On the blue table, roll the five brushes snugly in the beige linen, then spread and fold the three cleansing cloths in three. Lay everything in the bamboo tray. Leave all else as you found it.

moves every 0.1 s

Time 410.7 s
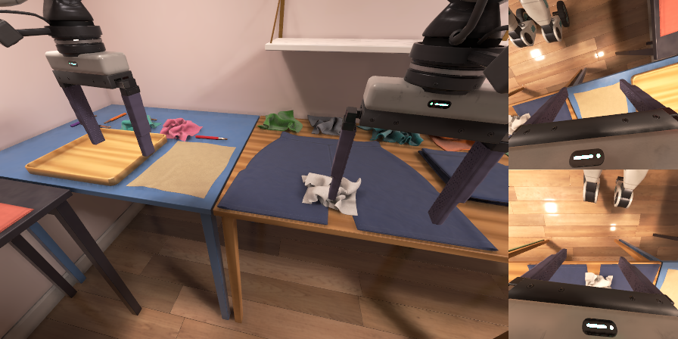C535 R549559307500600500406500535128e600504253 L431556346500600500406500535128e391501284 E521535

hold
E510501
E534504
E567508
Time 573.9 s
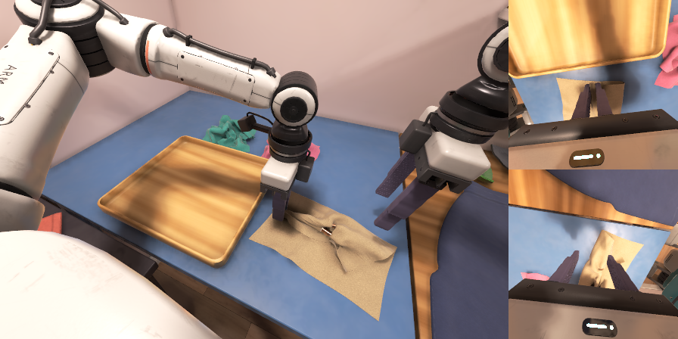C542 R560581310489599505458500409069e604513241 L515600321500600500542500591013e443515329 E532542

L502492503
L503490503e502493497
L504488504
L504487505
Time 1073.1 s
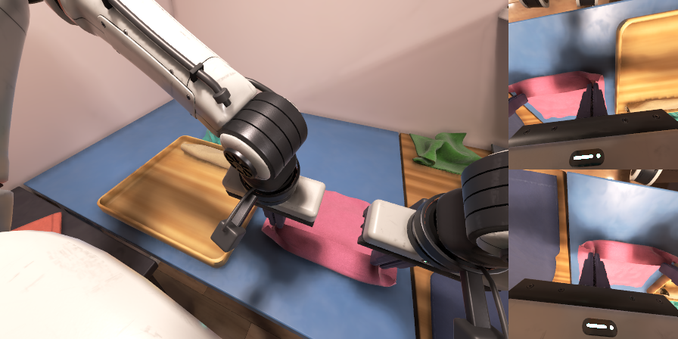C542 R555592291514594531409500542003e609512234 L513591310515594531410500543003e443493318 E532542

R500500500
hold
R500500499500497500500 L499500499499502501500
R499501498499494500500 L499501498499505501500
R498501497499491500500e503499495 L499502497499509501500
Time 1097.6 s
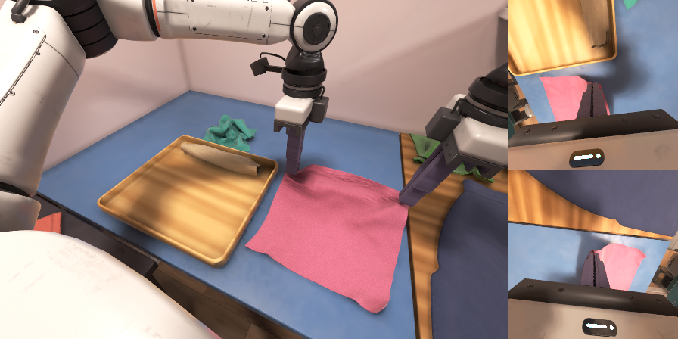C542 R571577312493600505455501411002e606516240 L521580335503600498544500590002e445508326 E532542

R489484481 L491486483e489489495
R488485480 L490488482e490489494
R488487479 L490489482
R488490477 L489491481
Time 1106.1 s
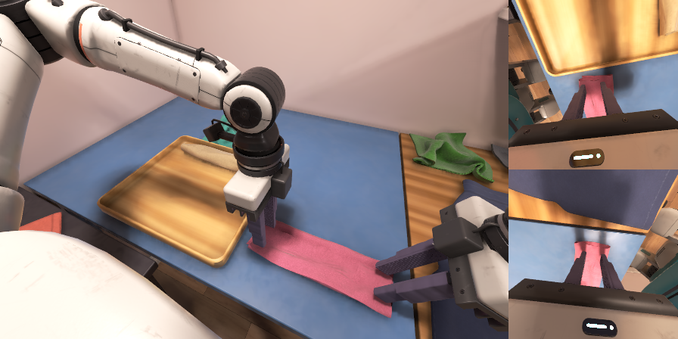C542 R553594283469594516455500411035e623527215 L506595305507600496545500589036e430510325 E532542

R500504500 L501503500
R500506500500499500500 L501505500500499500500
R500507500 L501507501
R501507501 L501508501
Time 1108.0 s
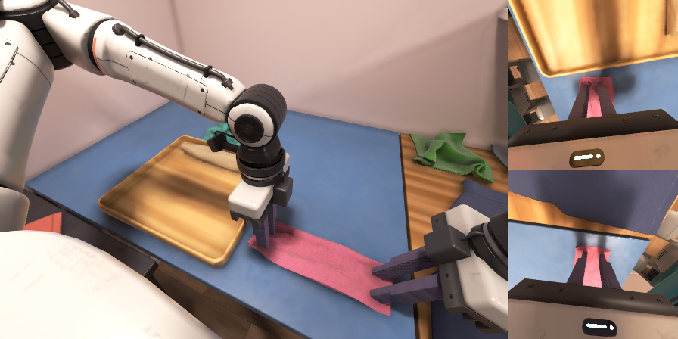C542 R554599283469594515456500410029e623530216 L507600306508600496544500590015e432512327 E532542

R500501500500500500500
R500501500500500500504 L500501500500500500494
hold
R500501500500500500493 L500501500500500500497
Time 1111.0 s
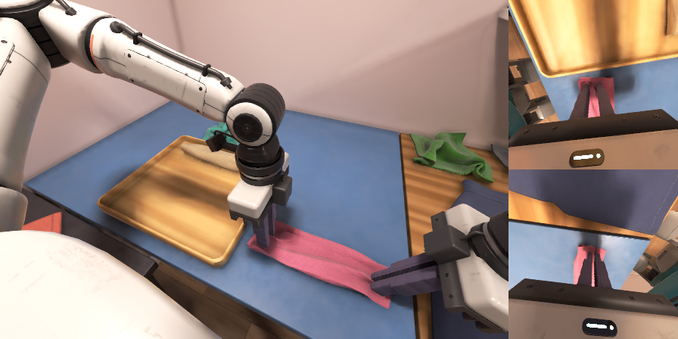C542 R553599283470594515456501410006e623530216 L507600306508600496544500590018e432511326 E532542

hold
L500501500500500500508
hold
hold
hold
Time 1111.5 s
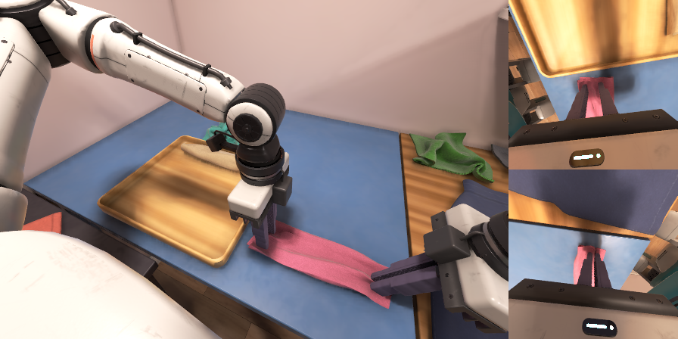C542 R553599283470594515456501410006e623530216 L507600306508600496544500590026e432511326 E532542

L500501500500500500508
hold
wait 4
L500501500499500500503
hold
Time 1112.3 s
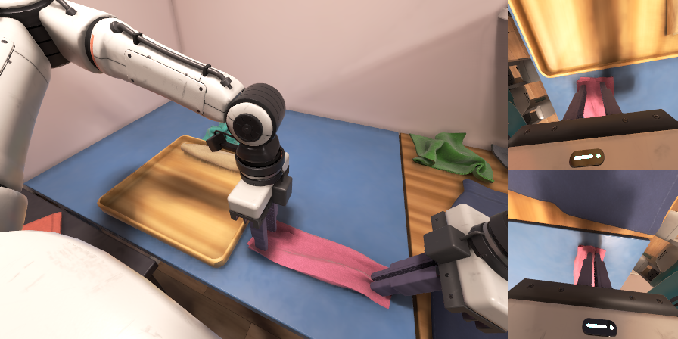C542 R553599283470594515456501410006e623530216 L507600306508600496544500590034e432511326 E532542

hold
hold
hold
L500501501500500501497
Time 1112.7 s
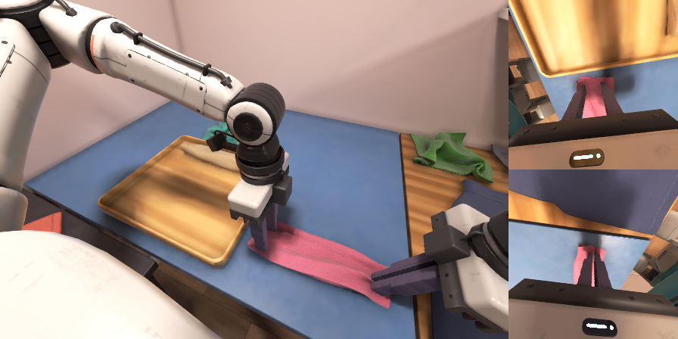C542 R553599283470594515456501410006e623530216 L507600306508600496543500590037e432511326 E532542

hold
L500501500
L500501500500500500509
hold
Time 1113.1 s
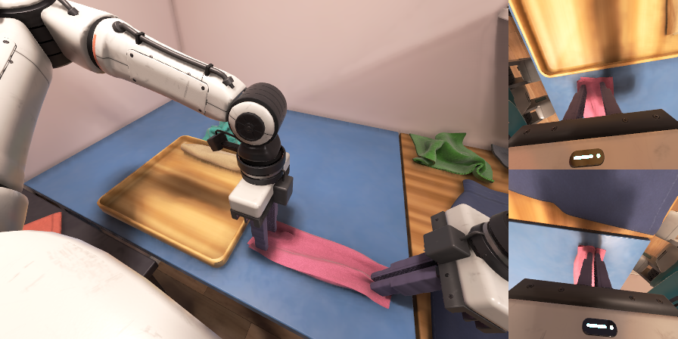C542 R553599283470594515456501410006e623530216 L507600306507600496543500590034e432511326 E532542

L500500500500500499500
L500498500
L500497500499501498500
L500495500498501496500
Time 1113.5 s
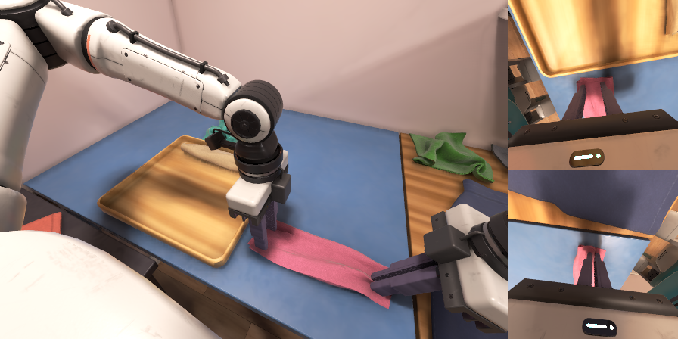C542 R553599283470594515456501410006e623530216 L507599306510599495544500590036e431511326 E532542

L500495501497500494500
L500496501496500492504
L500497500495500490500
L500498500495500490500
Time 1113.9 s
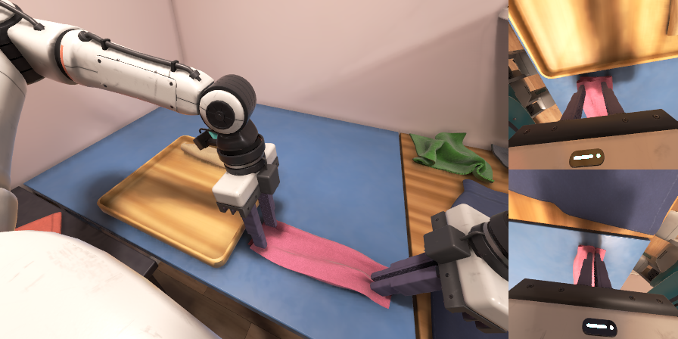C542 R553599283470594515456501410006e623530216 L507597306523597489544500590040e420516325 E532542

L501498500496500491500
L501499500497500494500
L500500501498500497500
hold
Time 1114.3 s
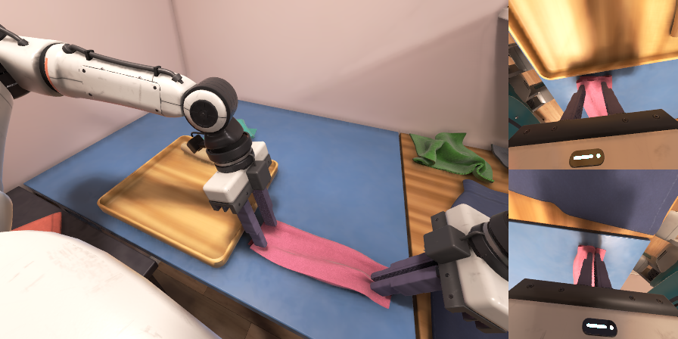C542 R553599283470594515456501410006e623530216 L507596306531594485544500590040e413521323 E532542

hold
hold
L501501500
L501502500
L501503500
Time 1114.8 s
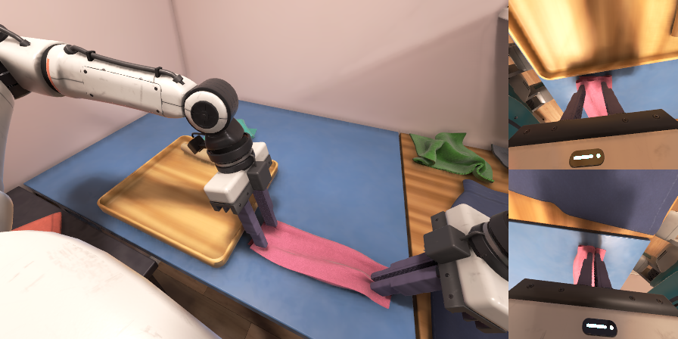C542 R553599283470594515456501410006e623530216 L508597306531594485544500590040e413521323 E532542

L501504500
L501505500
L501505500
L501504500
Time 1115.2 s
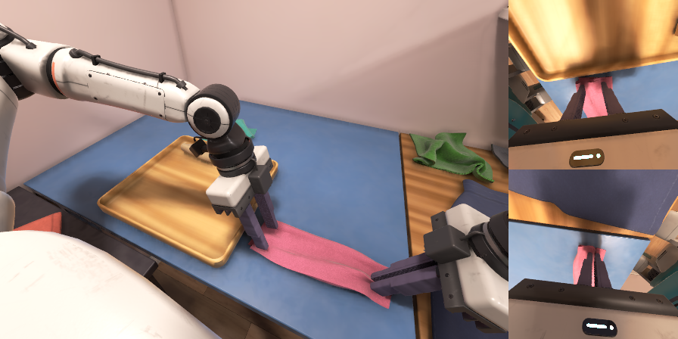C542 R553599283470594515456501410006e623530216 L508599306531594485544500590040e414522323 E532542

L501503501
hold
hold
L500502500500500500493
hold
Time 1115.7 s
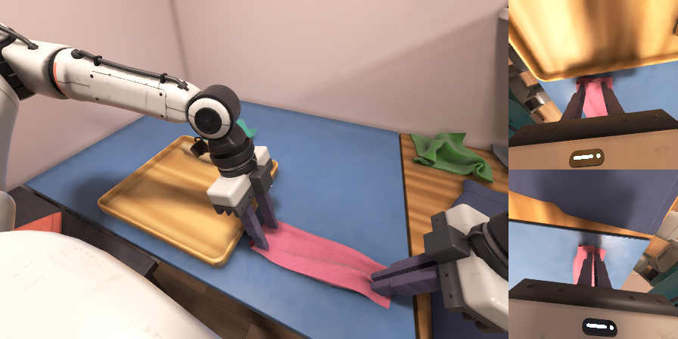C542 R553599283470594515456501410006e623530216 L508599306531594485544500590040e414522324 E532542

hold
L500502500500500500493
hold
L500502500500500500493
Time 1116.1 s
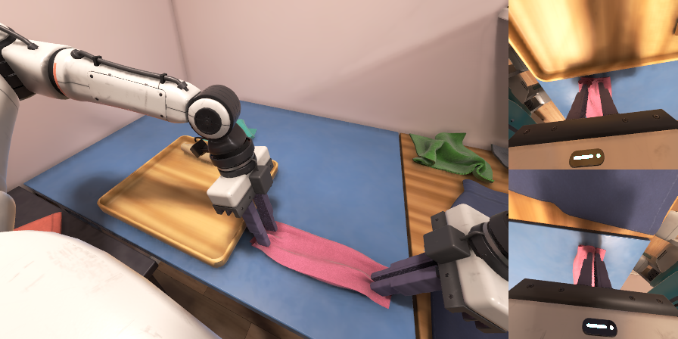C542 R553599283470594515456501410006e623530216 L508599306531594485544500590026e414522324 E532542

hold
L500502500500500500493
hold
L499502500499500500496
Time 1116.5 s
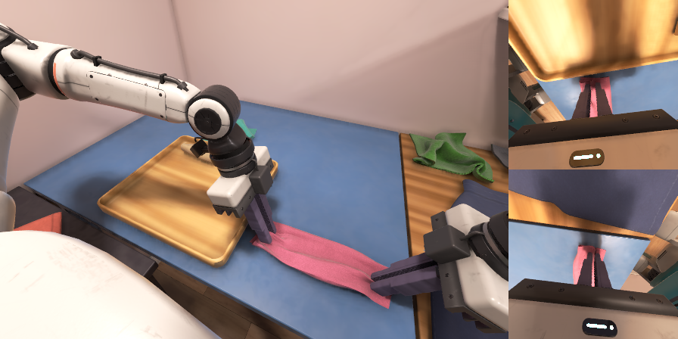C542 R553599283470594515456501410006e623530216 L508599306531594485544499590013e414522324 E532542

hold
L500502500500500501497
hold
L499502499500500500497
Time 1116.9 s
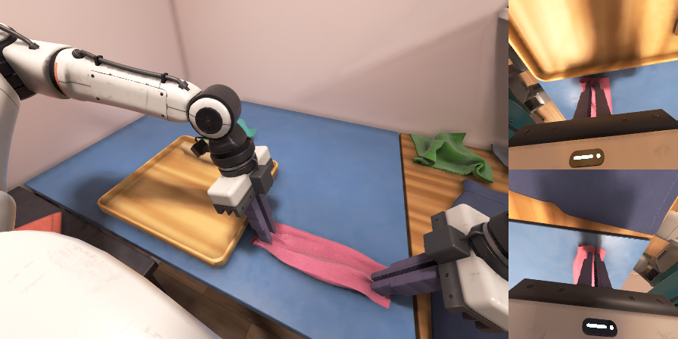C542 R553599283470594515456501410006e623530216 L508599306530594485544500590010e414522324 E532542

hold
L499502500500500500497
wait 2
R501500499 L500500499
R501498499 L500498499e501494499
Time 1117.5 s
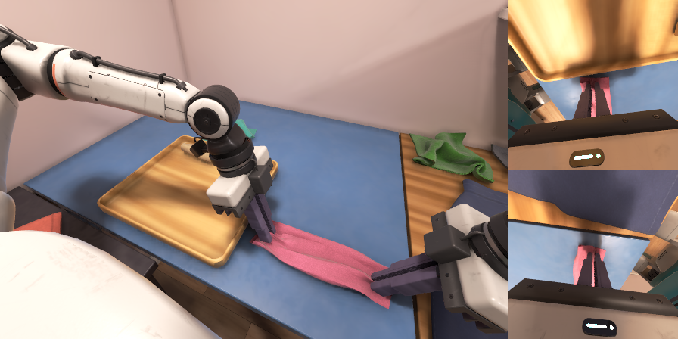C542 R554599283470594515456501410006e623530216 L508599306531594485544500590009e414522323 E532542

R500495500500500500504 L500495500e500494499
R500492500500499500500 L500492500500499500500
R500491500 L500491500500499500497
R500491500 L500491500
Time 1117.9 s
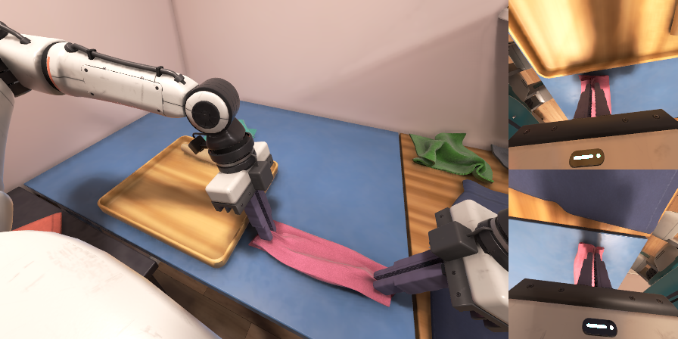C542 R554596283469594515457500410006e623529216 L508596306531594485543500590009e414520323 E532542

R500490500 L500491500500499500500
R500491500500499500500 L500491500
R500493500 L500493500
R500496500 L500495501
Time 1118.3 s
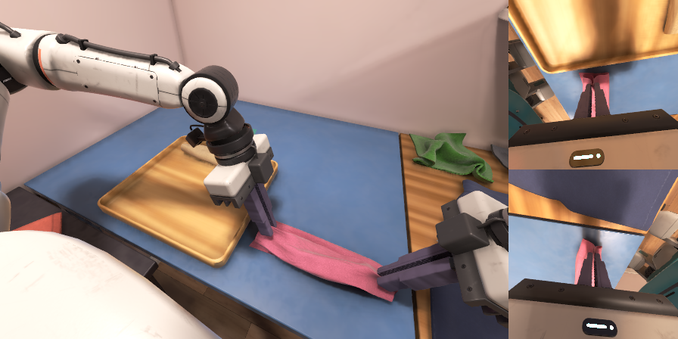C542 R554592283469594515458500409006e623527216 L508592306531594486543499591008e413519322 E532542

hold
hold
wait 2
R501501500 L501501499
R502502499 L503503498
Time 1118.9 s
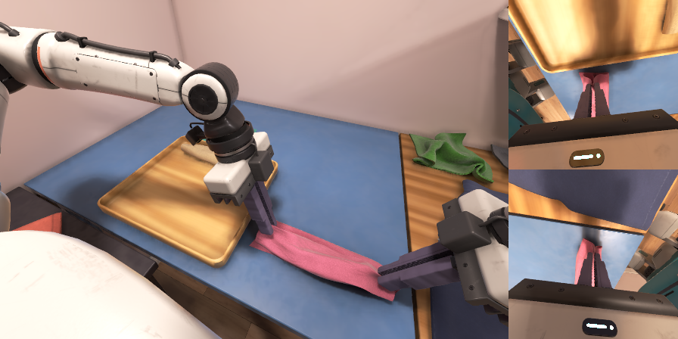C542 R554592283469594515458500409006e623527215 L508592306531594486543500590008e413519322 E532542

R505504498 L504504498
R506505497 L505505498
R505506497 L505506497
R504507498 L505507497
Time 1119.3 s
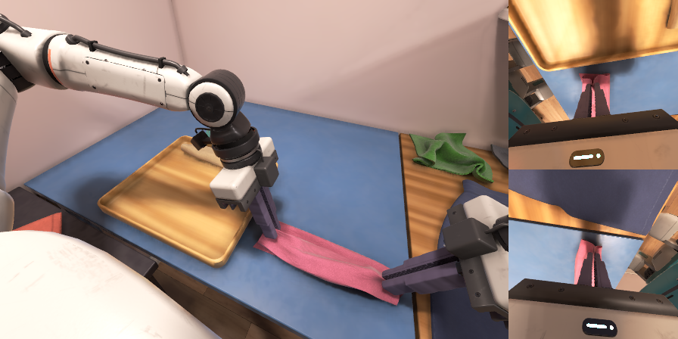C542 R556594282469594515458500409006e624529213 L510594305531594486543500590008e416519323 E532542

R504507498 L504508498
R503507499 L502509499
R502507499 L502508499
R502506499 L502507500
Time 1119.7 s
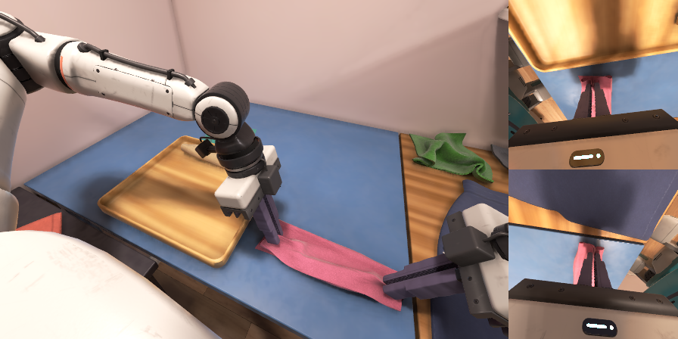C542 R557597281469594514458500409006e624530212 L512598304531594486543500590008e418520325 E532542

R502505499 L501505500
R501504500 L501504500
hold
L500501500
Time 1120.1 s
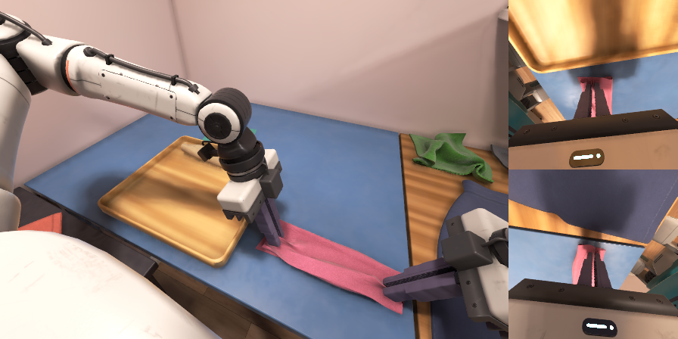C542 R558599281469594515458500409006e624531212 L512599304531594486543500590008e419520325 E532542

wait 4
L500501500500500500504
hold
L500501500500500500508
hold
hold
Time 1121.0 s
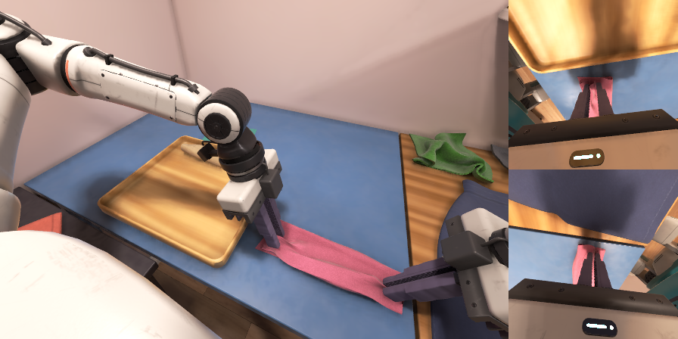C542 R558599281469594515458500409006e624531212 L512599304531594486543500590016e419520325 E532542

hold
L500501500500500500508
hold
L500501500500500500507
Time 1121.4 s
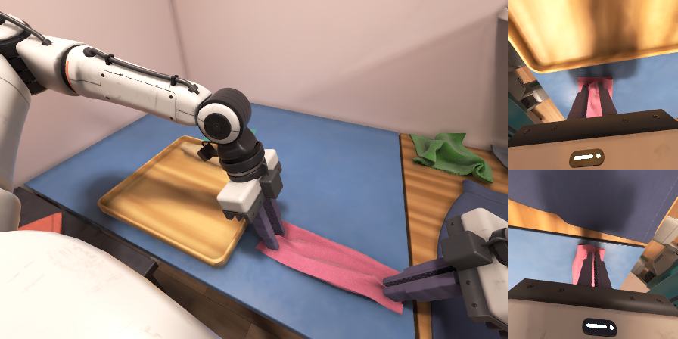C542 R558599281469594515458500409006e624531212 L512599304531594486543500590031e419520325 E532542

hold
L500501501500500500508
hold
hold
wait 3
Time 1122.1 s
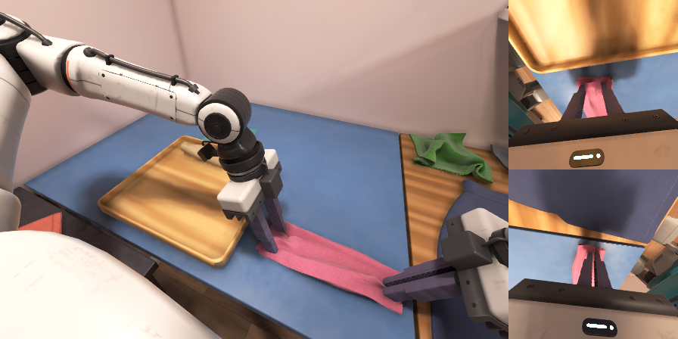C542 R558599281469594515458500409006e624531212 L512599304531594486543500590039e419520325 E532542

L500499500500499501500
L500498500
L500496501e501493498
Re500496500 L500494501500499501500e501493498
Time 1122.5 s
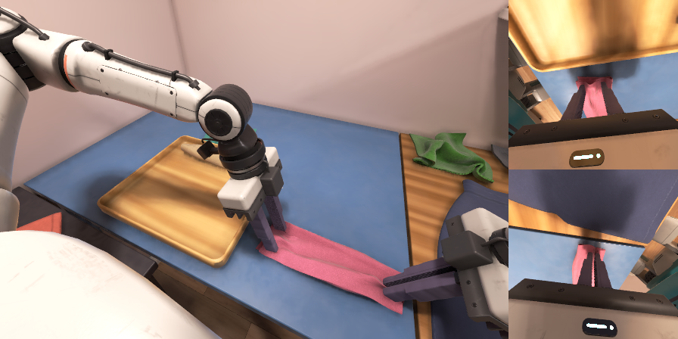C542 R558599281469594515458500409006e624531212 L512598305530594486542500591039e419519325 E532542

L500494500500497501500
L500495500500494501500
L500496500499490501500
L500498500499487500500
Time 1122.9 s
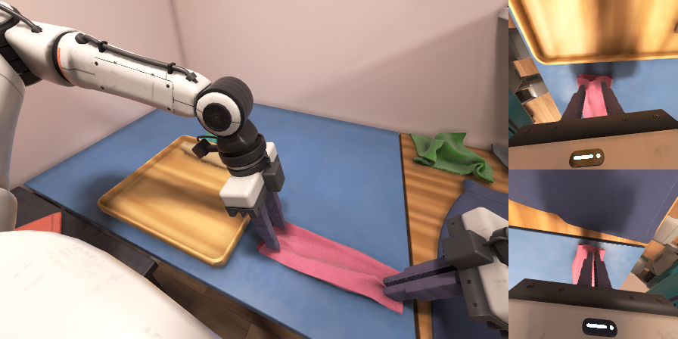C542 R558598281469594515458500409006e624530212 L512595305531595489530501595039e419517324 E532542

L500499501499485500500
L500499501499484501500
L500499500499484501500
L500500500499485500500
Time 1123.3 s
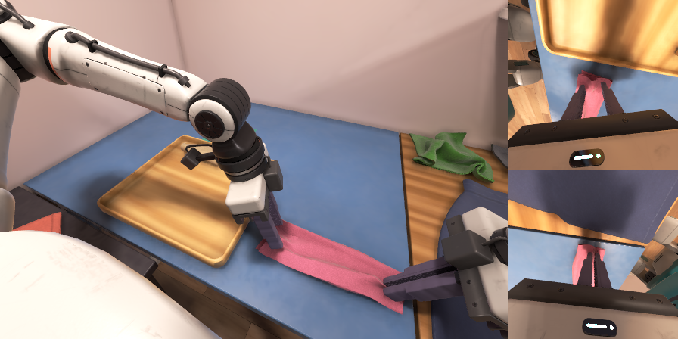C542 R558598281469594515458500409006e624530212 L512595305532595495506503600039e419515324 E532542

L500500500499485500500e503492498
L500499501499484500500
L500499501499484501500
L499500500498484501500
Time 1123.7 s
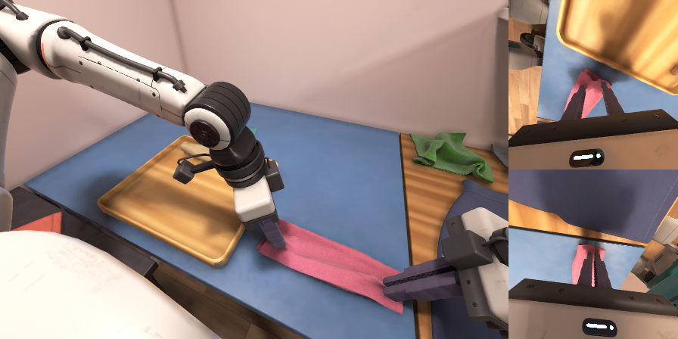C542 R558598281469594515458500409006e624530212 L512595305532595501482505598039e420512323 E532542

L500499500498484500500
L500499500499484500500
L500499501499484500500
L499499501499484501500
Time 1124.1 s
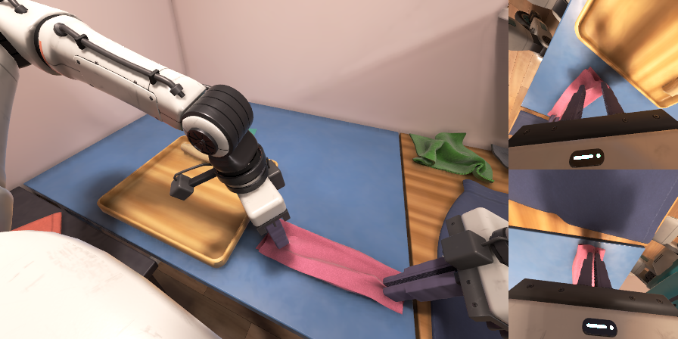C542 R558598281469594515458500409006e624530212 L512595305531595507458507591039e422510323 E532542

L499500500499484501500e508491500
L499500500499484500500
L499499500499484500500
L499499500499484500500
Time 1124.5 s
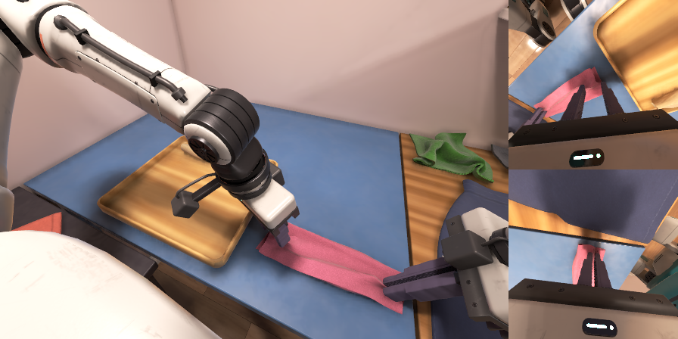C542 R558599281469594515458500409006e624530212 L512594305528595513437508577039e426507323 E532542

L500500500498484501500
L499500500498484501500e511491498
L499499500499485500500
L499499500499485500500
